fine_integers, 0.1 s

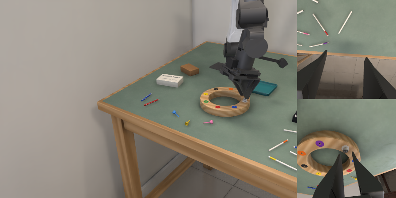R 291 -106 53, 24 -11 -96, 40 92 -1, 23. L 398 297 127, 3 -2 -100, 3 100 -2, 75. Camera 1073 344 535, -57 -67 -48, -73 68 -9
29140,-10597,5286,5912,28174,-898,2252,39792,29703,12700,444,31073,-290,7500

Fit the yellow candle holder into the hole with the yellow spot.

29101,-10630,5856,5912,28174,-898,2247,39796,29692,12701,449,31072,-290,7500
